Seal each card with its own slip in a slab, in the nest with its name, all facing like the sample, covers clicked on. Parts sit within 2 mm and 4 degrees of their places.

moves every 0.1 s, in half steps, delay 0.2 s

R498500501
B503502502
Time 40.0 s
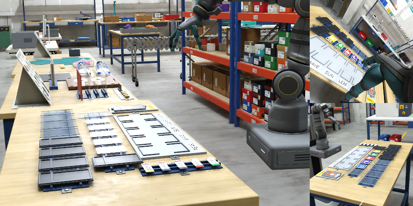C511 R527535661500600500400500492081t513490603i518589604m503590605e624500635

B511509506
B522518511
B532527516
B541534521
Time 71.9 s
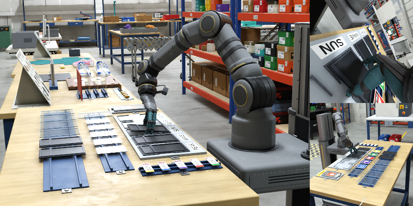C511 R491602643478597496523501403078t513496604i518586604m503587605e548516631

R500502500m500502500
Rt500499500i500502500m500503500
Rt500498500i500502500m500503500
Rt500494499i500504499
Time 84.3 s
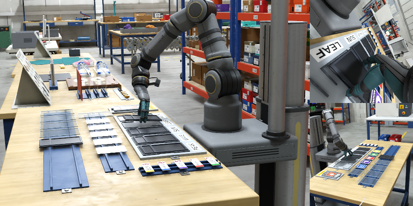C511 R486598669481598494523499403078t513495604i517586604m503586605e540504668

hold
hold
R497500500
hold
R497500500
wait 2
R498508501504500505500
R500514503507502505500
R500516503507502505500
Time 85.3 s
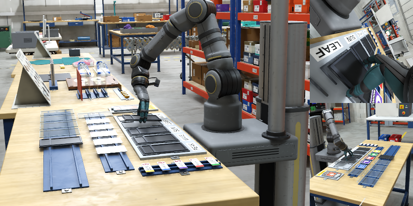C511 R485598669481598494523499403078t513495604i517585604m503586605e540504668

R500512500
R499508498500500500500
R500506497496500498500
R500504500
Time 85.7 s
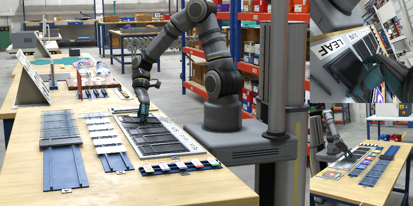C511 R485601669478598497522502403078t513495604i517585604m503586605e540504668

R503504500494500500500t499506501i500494501m500498500
Rt500502500i500498500m500499500
R501502502t500499500i500501500m500501500
Rt500499500i500502500m500502500
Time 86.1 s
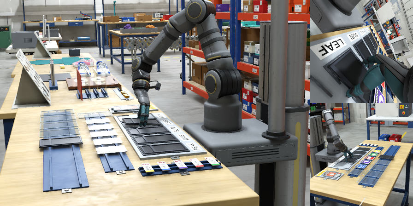C511 R485602669479598495522500403079t513495604i517585604m503586605e540505669

Rt500498500i500502500m500502500
Rt500498500i500502500m500502500
Rt500495499i500504499m500502500
Rt500497499i500502500
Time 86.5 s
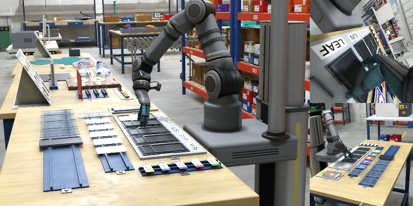C511 R486602669478597494522499403081t513493604i518587604m503588605e540505670

hold
Ri500499501
R499490498
R499480498
R485470486500500497500
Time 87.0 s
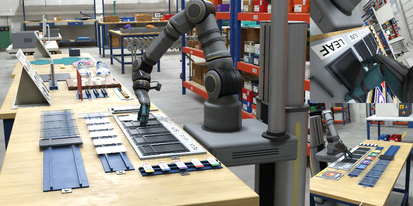C511 R486602669478597494522499403081t513489603i518590604m503590605e540505670

R467468471
R441472448
R423478432500500497500
R409484420500500494500
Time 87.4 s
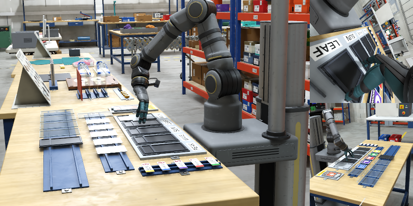C511 R484598667479598494522499403081t512489603i518589604m503590605e540504668

R403488412
R400492409502500496500
R402496408500500497500
R400498409500500497500
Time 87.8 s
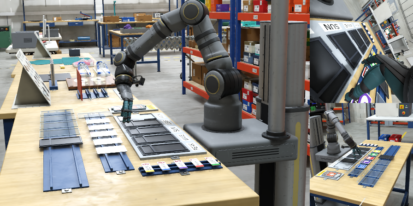C511 R469595654482598495523499403081t512489603i518589604m503590605e533506668

R400500409499500496500
R399500410502500496500
R400504409502500496500
R401506411500500497500
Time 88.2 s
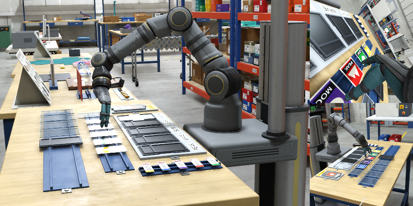C511 R452594638485599495523499403081t512489603i518589604m503590605e520513668

R401508411500500497500
R411512421500500497500
R424514434
R445518452502500499500
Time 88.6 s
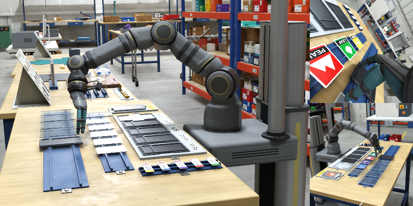C511 R435595622488599496523499403081t512489603i518589604m503590605e505526661

R463518469
R480514483
R491506492
hold
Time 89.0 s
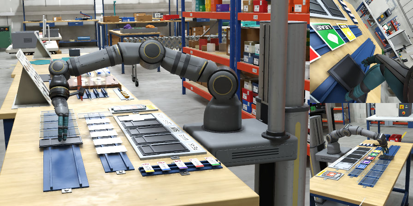C511 R424598612490599497523499403081t512489603i518589604m503590605e496541652

R498500501
hold
hold
hold
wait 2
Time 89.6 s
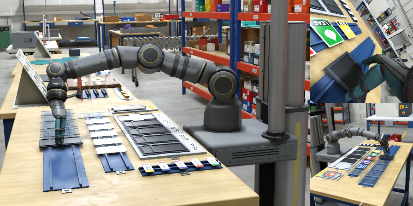C511 R423599611490599497523499403081t512489603i518589604m503590605e495543651

R501498502
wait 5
R500510500
R500522503499502498500
R500526503
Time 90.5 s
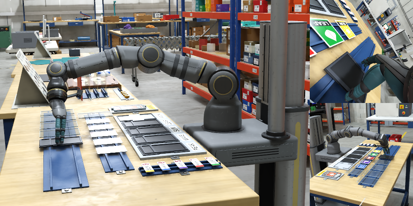C511 R423599611490599497523499403081t512489603i518589604m503590605e495543651

R500520503
hold
hold
hold
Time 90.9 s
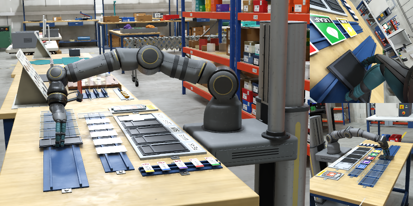C511 R423602611490599496522499403081t512489603i518589604m503590605e495544651

Rt500511502i500492501m500495500
hold
Rt500510501i500492501m500495500
Rt500503501i500497501m500499500
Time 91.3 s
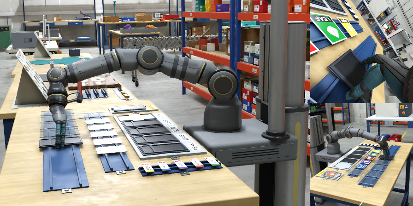C511 R423603611490599496522499403081t512493604i518586605m503587605e494544651

Rt500507501i500495501m500498500
hold
Ri500494501
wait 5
R500494500
R501486502
R509476513
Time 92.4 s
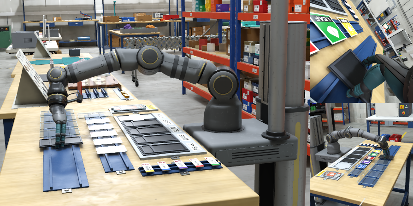C511 R423603611490599497522499403078t513495604i518585604m503586605e494544651

R519468528498500501500
R535468552500500503500
R549472572
R562478589500500503500
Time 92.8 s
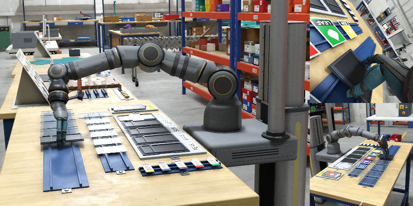C511 R424600613490599496522499403078t513495604i518585604m503586605e496541653

R569482601
R572486604498500504500
R573490606
R572492607500498503500
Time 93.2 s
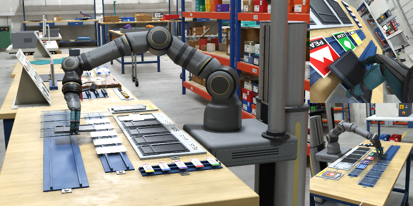C511 R433596627488599496522499402078t513495604i518585604m503586605e505527663

R572494607500498503500
R570496606
R572498604500500503500
R572500604
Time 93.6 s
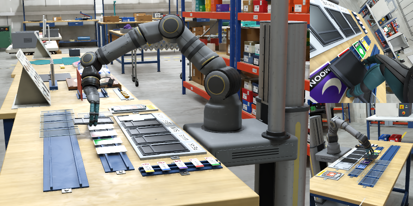C511 R446594646485599495523499403078t513495604i518585604m503586605e516518671

R573500606500500503500
R572502607
R570504606500500503500
R569506604
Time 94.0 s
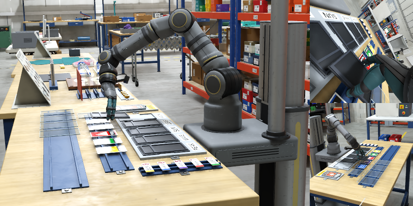C511 R459594664483598495523499403078t513495604i518585604m503586605e526513675

R569508601500500503500
R562510589
R551512575500500503500
R536516554
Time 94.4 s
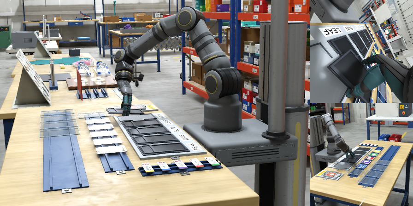C511 R471595683481598494523499403078t513495604i518585604m503586605e532512679

R524516537
R511512519
hold
hold
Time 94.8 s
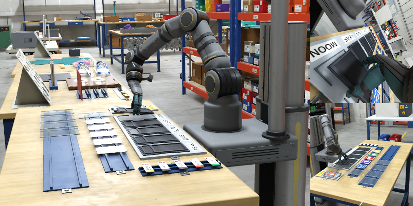C511 R479598694480598494523499403078t513495604i518585604m503586605e535513683

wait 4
R499500498
hold
hold
R498508501504500502500
R498514501507502502500
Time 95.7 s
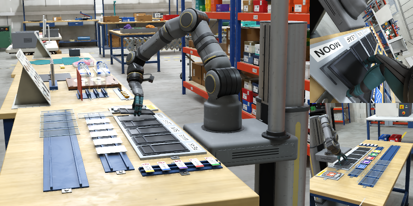C511 R479598695480598494523499403078t513495604i518585604m503586605e535514683

R498516501507502502500
R500512500
R500510500500500500500
R502506499497500500500
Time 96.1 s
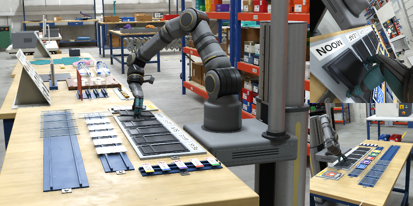C511 R479601695479598498522502402078t513495604i518585604m503586605e535513683

R502504499496500498500
R503502500496500498500t500504501i499495501
Rt500501500i500498500m500499500
R500502500t500499500i500501500m500501500
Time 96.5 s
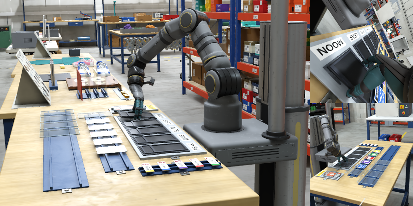C511 R479602695479598496522501402078t513495604i518585604m503586605e535514684

Ri500502500m500502500
Rt500499500i500502500m500503500
Rt500498500i500502500m500503500
Rt500495499i500504499
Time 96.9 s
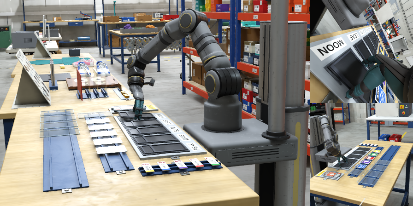C511 R480602695480598495522500402081t513493604i518587604m503587605e535515684

Rt500496499i500502499
Rt500498500i500501500
Ri500499500
R500494500
R500484500
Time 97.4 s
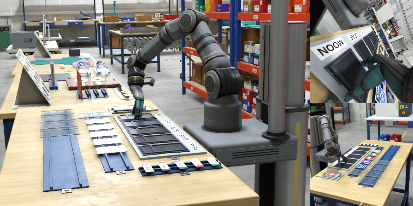C511 R480602695480598495522500402081t512488603i518591603m503590605e535514684

R500472500
R499464498
R497470500
hold
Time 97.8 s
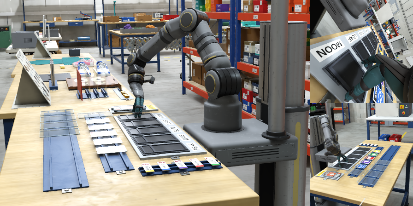C511 R480599695480598495522500402081t512489603i518589604m503590605e535514684

hold
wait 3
Ri499500500m500492501
Ri497500500m500474496
Ri496500500m501455478
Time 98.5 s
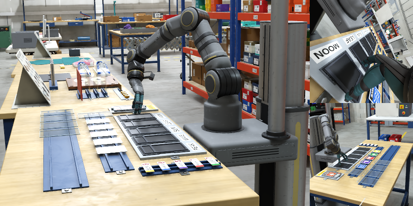C511 R480596695480598495522500402081t512489603i518589604m503590605e536513682

Ri496500500m502456460
Rm501473463
hold
hold
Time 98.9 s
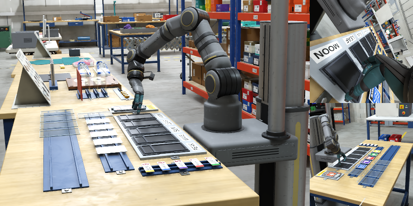C511 R480596695480598495522500402066t512489603i514589604m504546586e536513682

Rm500500497
Rm500500499
R499498498t500506502i500494502
R493492492t500507502i500492502m500500499
R487482482499498498500t500509502i500491502m500500498
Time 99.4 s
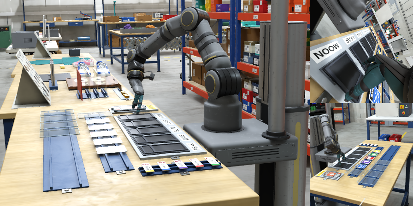C511 R480596695480598495522500402062t512489603i513589603m505537563e536513682

R473478465500498497500t500504500i500497500m501500500
R460480450t500503501i500496501m500500499
R445486431500500494500t500498500i500501500m500500501
R436490417500500494500t500499500
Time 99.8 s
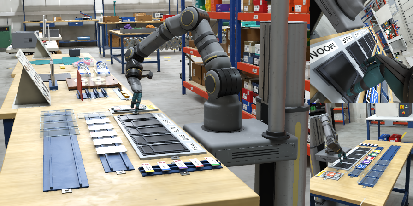C511 R478594693480598495522499403049t513498605i513580606m505537561e535512681

R429494408500500494500t500499499
R426500405500500494500
R426506405t500500499
R429512408500500494500
